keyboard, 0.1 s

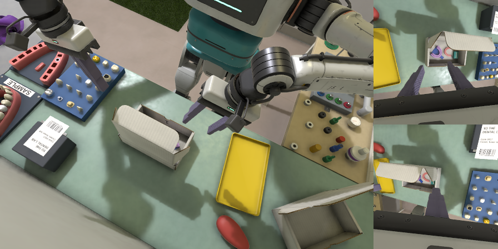R -184 483 321, 27 95 -16, -82 32 48, 0. L 81 508 228, -33 94 3, -91 -33 25, 66. Camera 1541, 8 91 40, 100 -9 0

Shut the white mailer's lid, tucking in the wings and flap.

R> f11 k1 l1 L> a9 r13 s10 i1 q1 j2 z40
